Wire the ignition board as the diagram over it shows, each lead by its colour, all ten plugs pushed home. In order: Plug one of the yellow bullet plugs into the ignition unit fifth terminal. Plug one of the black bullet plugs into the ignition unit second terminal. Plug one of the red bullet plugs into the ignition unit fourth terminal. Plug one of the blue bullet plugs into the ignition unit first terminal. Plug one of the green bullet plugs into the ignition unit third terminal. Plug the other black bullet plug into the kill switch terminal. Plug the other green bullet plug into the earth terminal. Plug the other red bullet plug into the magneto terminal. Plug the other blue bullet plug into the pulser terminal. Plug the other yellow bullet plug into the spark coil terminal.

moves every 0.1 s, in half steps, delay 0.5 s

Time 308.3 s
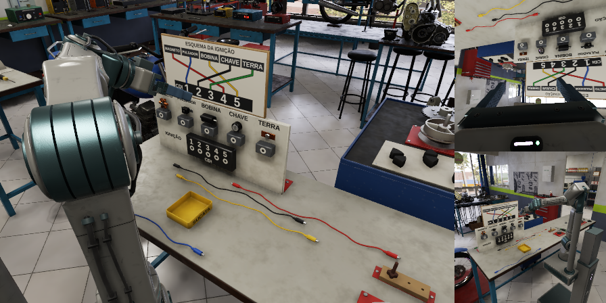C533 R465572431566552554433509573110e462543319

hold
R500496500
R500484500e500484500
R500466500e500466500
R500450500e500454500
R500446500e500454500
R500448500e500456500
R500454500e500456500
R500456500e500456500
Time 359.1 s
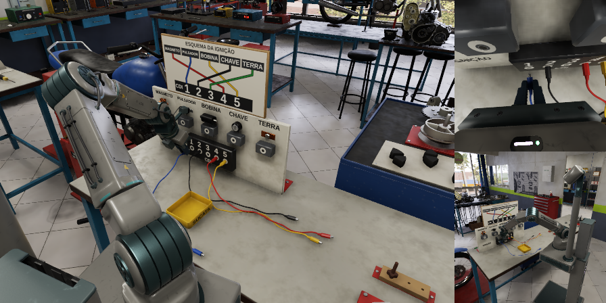C533 R453660500526588539583500444011e416561406

R516500522
hold
hold
R511498515
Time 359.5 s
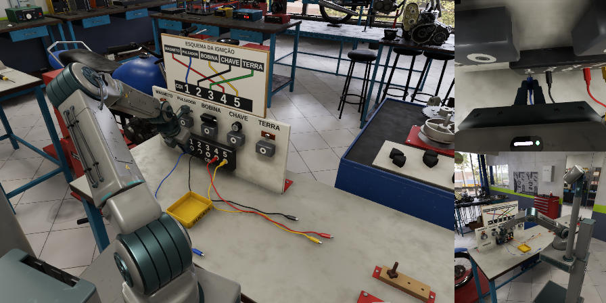C533 R455660502526588538583500444011e417562408

R512498517
R512498519
hold
hold
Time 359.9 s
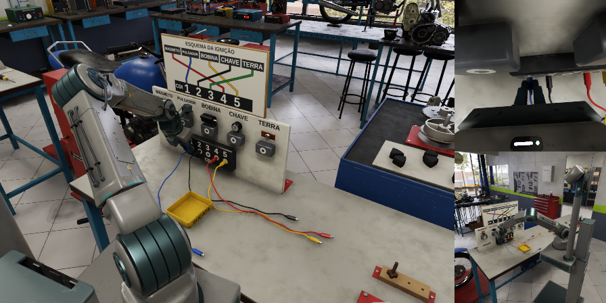C533 R456660504526589537583499444011e419563410

R510500512
R506500505
R504500501
R501498497
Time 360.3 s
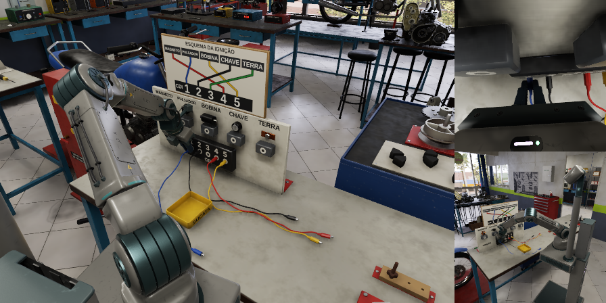C533 R456660504525590537583499444011e419563411

R501498497
hold
hold
R501498497500500500513
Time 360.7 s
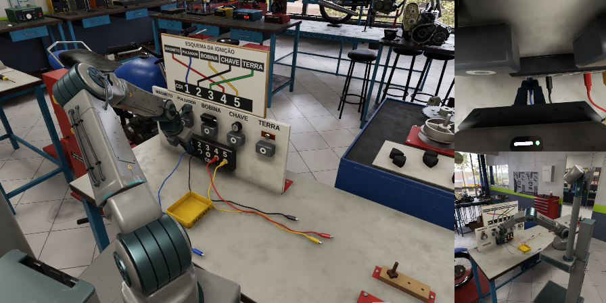C533 R456660504526589538583500444011e419563410

hold
hold
R500500500
hold
R502500499
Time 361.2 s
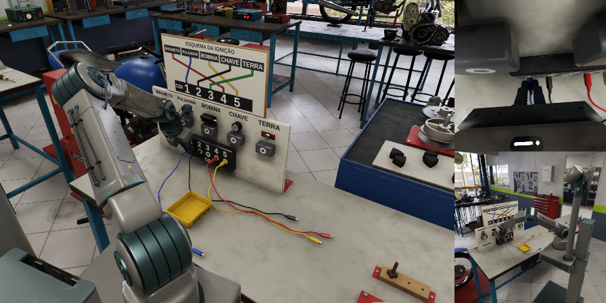C533 R456660504526588539583500444011e419562410

hold
hold
hold
R499492496
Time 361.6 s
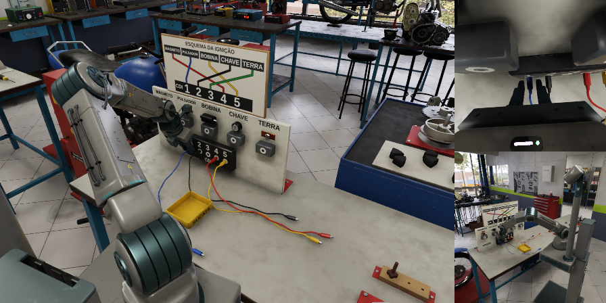C533 R456660504526589539583500444024e419562409

R496484493500502500500
R493472479498504501500
R493466466496506501500
R497466444494510506500
R506470427490516509500
R521482414486522515500
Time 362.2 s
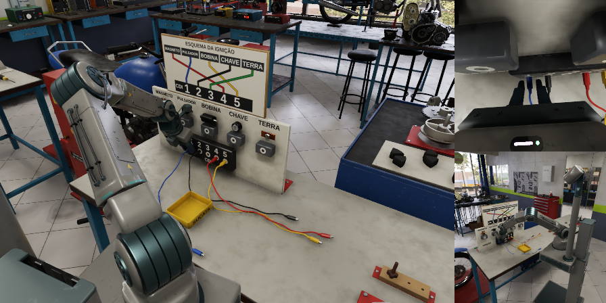C533 R456658503526588539583500444024e418561408

R537490413485526518503
R557494417484528522500
R572494422485530524500e555460495
R582494428487530525500e565464500
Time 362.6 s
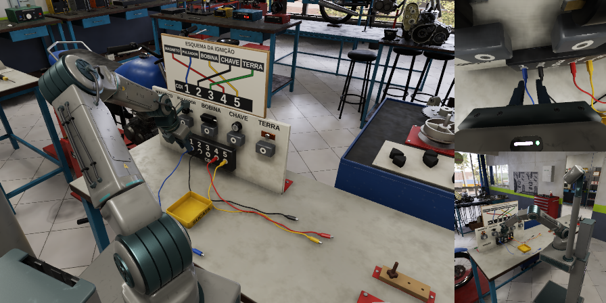C533 R455652493525591533579501439024e417554401

R583494431489528525500e570468503
R586492435490528526500e577470505
R588492434490530526500
R588492434488530527500
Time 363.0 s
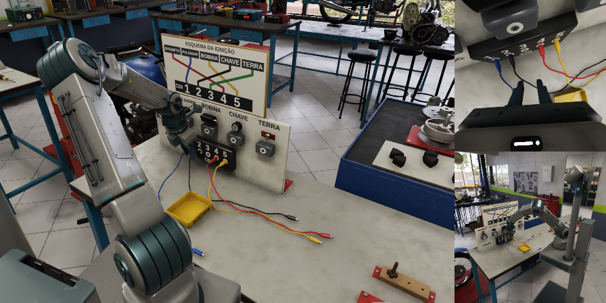C533 R463650478518596521568504426027e423547398

R586490435487528525500
R586490435490528526500
R584492435490530526500e568500516
R586492435490530526500e567508520
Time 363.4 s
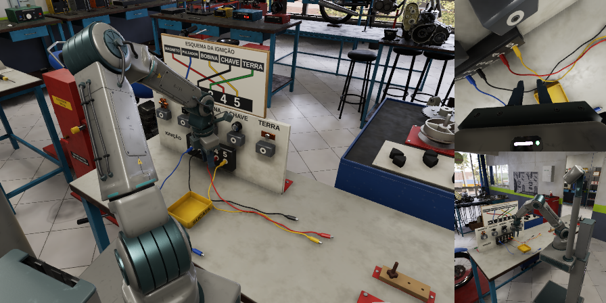C533 R483649463502599511548508413027e441539398

R585490437489528525500
R585488437489528525500
R585488439490530526500
R584490454491530526500
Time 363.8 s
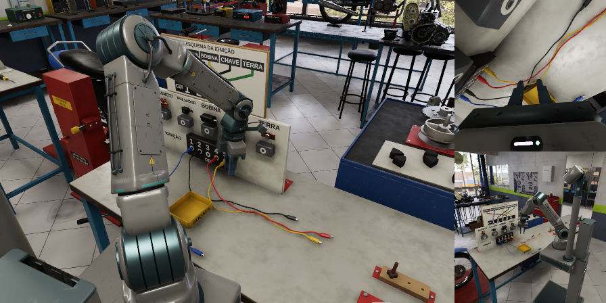C533 R498647451487599505530509405027e452537399

R582492474493528525500
R577494505498528526500e584550534
R574494535502528527500
R573496563506530525500
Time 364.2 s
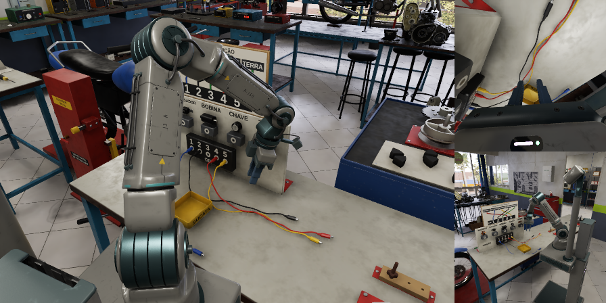C533 R515645438470595502509505401027e466539403

R571496578508530525500
R570496587508530525500
R569496591510530524500
R569496591510530524500e585576504
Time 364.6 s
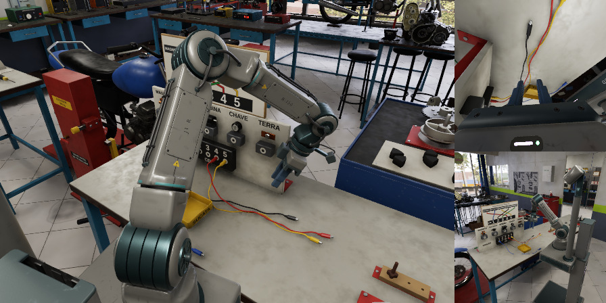C533 R534643437452587508486502401027e488549410

R568494589510530524500e584580498
R562496583509528522500e577576492
R555496573509526520500e567570487
R540496552507520515500
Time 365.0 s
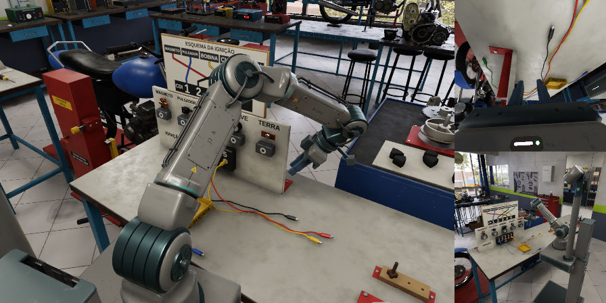C533 R546642451442578521468502405027e502559412

R526498536505512509500
R511498520503506503500
hold
hold
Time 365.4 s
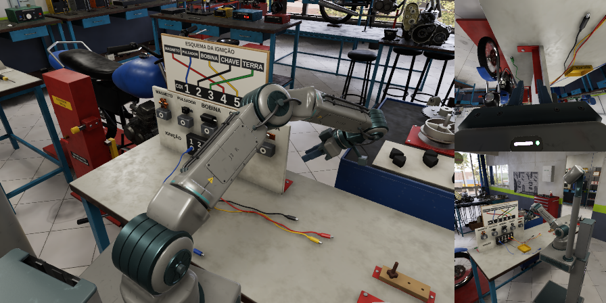C533 R559641467435567537451500413027e519574412

hold
hold
hold
R492500507
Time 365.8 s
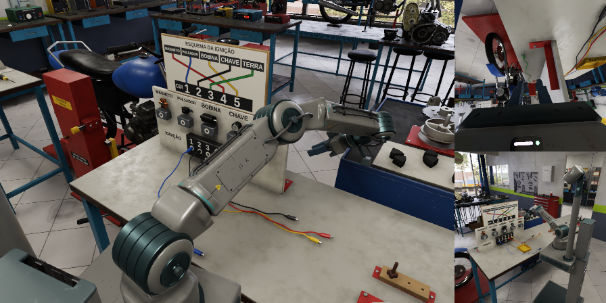C533 R564641473434562543444499417027e527583410

R482502516
R465504534
R451508549499500498500
R437512560499498496500
R434520563
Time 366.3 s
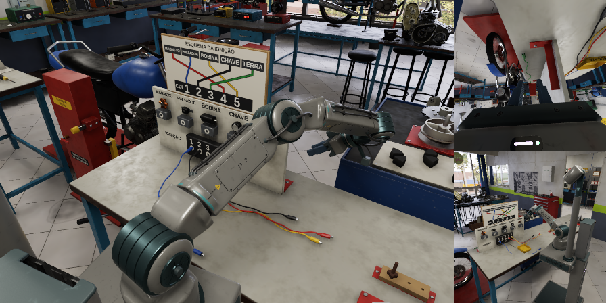C533 R564641473434562543444499417027e526583410

R441540559499500496500
R452560547499500496500e469528533
R465572534
R476572524499500496500
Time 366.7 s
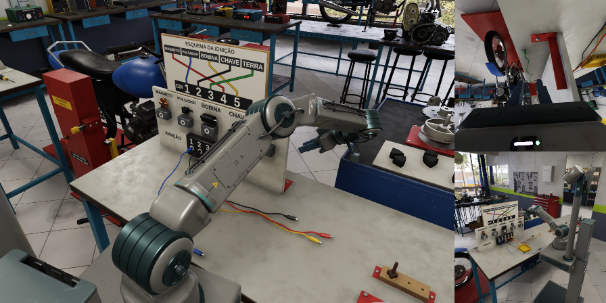C533 R556642481435562543444499417027e522581413

R487556512
R492538507
R495516504
R499506503
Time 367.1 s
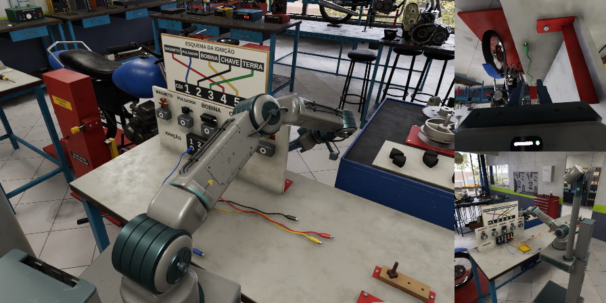C533 R545651492436564542445500416027e515583419

hold
hold
hold
R502512499501498504500
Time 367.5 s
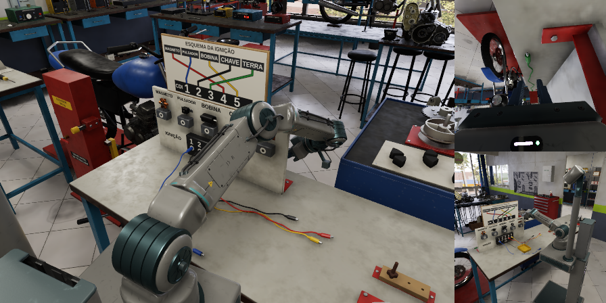C533 R542661494437565542445500416027e513590422

R502524499504496507503
R504542499506494511500
R504548499508494512500
R503548497505496509500
R504540499504498505500
R500530500
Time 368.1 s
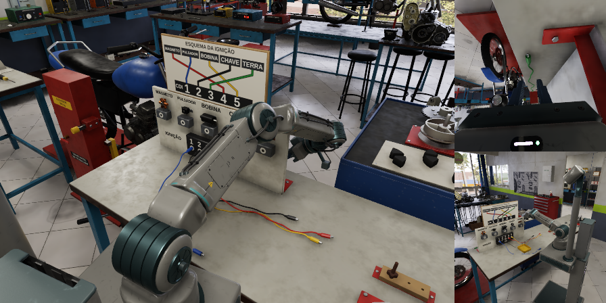C533 R542662495436565542445500416027e514591422

R500524500
R500516500
R500508500
R500508500
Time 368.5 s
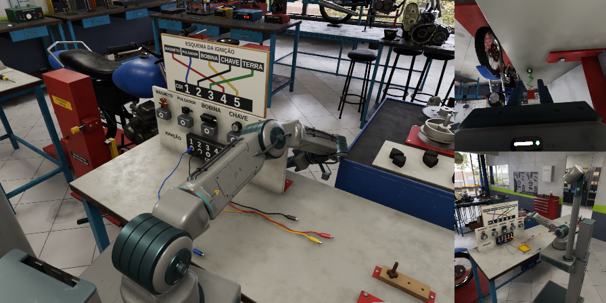C533 R543671494430558542448500414030e520602420

hold
hold
R500506500498500501470
R500502500
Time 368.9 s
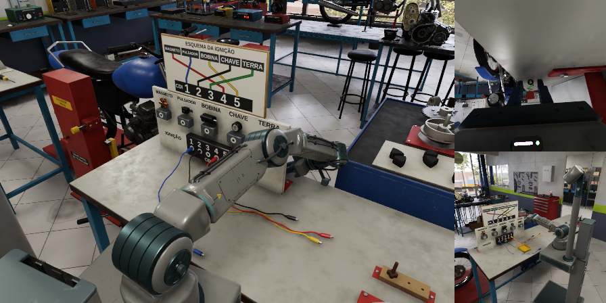C533 R543675494430557542449500414029e522606420

hold
R497502497499500498500
hold
hold
hold
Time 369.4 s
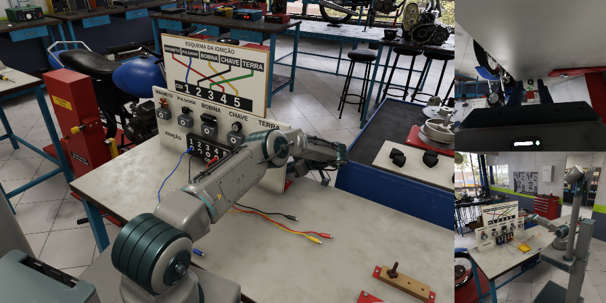C533 R543675494429557542449500414029e522607420

hold
hold
R503498497
R508492493
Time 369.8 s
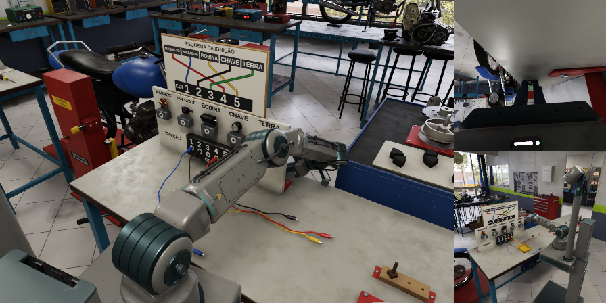C533 R543675494430557542449501414011e522606420

R517484488
R522478483
R527476472499502496500e501476497
R528476464496504493500
R528476455493506490500
R530480448492506488500
R534484441492508488500
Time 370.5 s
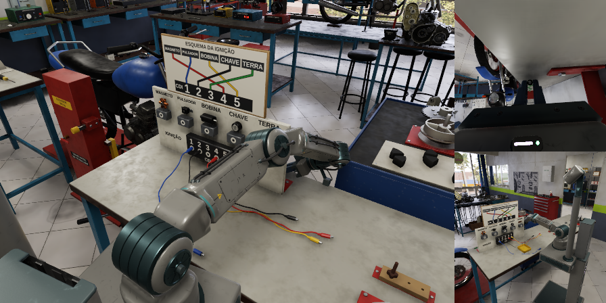C533 R545674493430557542449500414011e523605419

R536486436493508490500
R542490428493508492500
R548496420494508496500
R552504412497508499500e520488479
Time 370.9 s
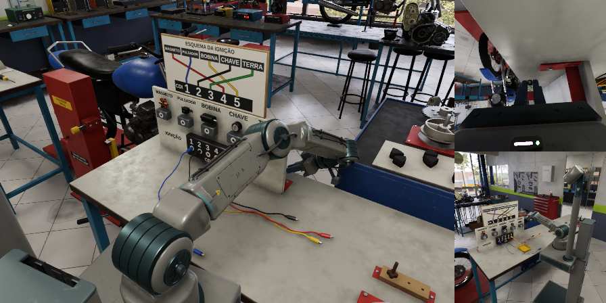C533 R551669485434562542446500416011e521595418

R554510405500508500500
R554514405503508503500
R555512403504510505500
R555512403507510508500
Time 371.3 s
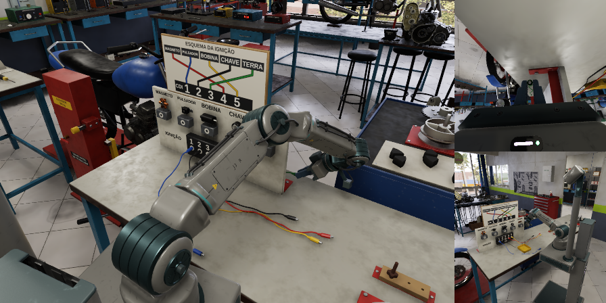C533 R558667474440568543442500419011e521588416

R554510405507508510500
R552510412508508512500e555532449
R548510422509506510500
R541514437507506508500
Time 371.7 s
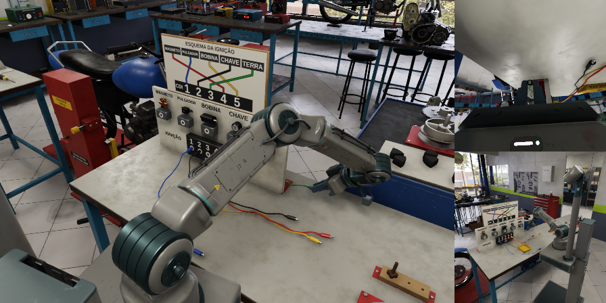C533 R568668456443568546437500422011e527586411

R533514454506504504500
R526516471
R518514484
R512512492
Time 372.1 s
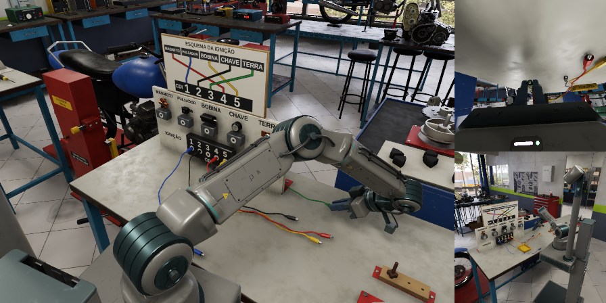C533 R580670436442562553432500427011e538590400

R508506498
R504504499
hold
hold
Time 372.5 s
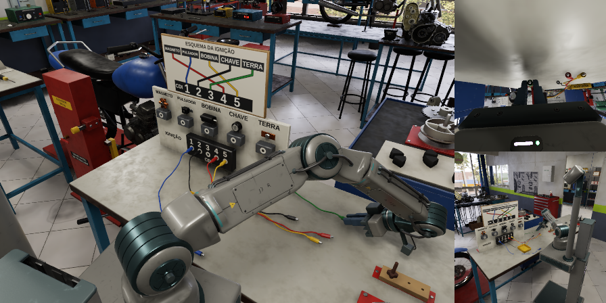C533 R587673426441557557430500428011e545596392

hold
R500500500500500500517
hold
hold
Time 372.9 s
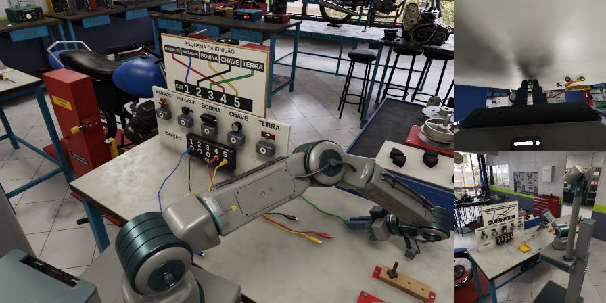C533 R589675425441557557430500428011e546598391

hold
hold
hold
R500490500
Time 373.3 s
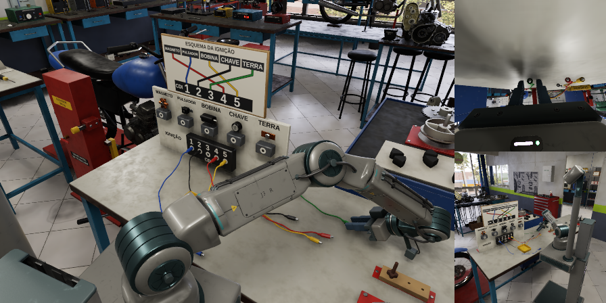C533 R589675425442557557430500428028e547598391

R500478500
R498460501
R498450501497500497500
R498454501491500490500e483444505
R499468503484500484500e473442515
R499486503478500478500
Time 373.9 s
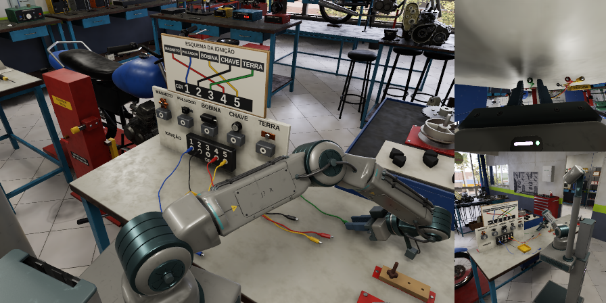C533 R589674425442557557430500429028e547598390

R498496501473500475500
R498502501470500472500
R498502501470500472500
R498500501471500469500
